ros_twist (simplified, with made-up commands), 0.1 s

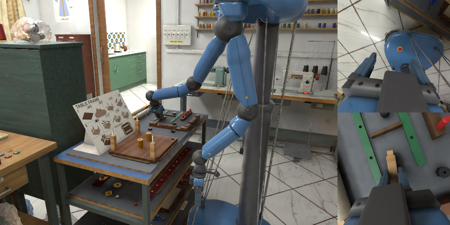R 486 -423 814, -21 -45 -87, -91 42 0, 26. L 176 216 623, 0 0 -100, 0 -100 0, 94. Base. Camera 154 1357 1436, 14 -94 -30, -99 -15 0

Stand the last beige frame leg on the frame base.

right_twist: {linear: {x: 0.000, y: 0.000, z: 0.000}, angular: {x: 0.00, y: 0.00, z: 0.00}}
right_gripper: {position: 0.000}
left_twist: {linear: {x: 0.000, y: 0.000, z: 0.000}, angular: {x: 0.00, y: 0.00, z: 0.00}}
left_gripper: {position: 0.094}
cmd_vel: {linear: {x: 0.000, y: 0.000}, angular: {z: 0.00}}
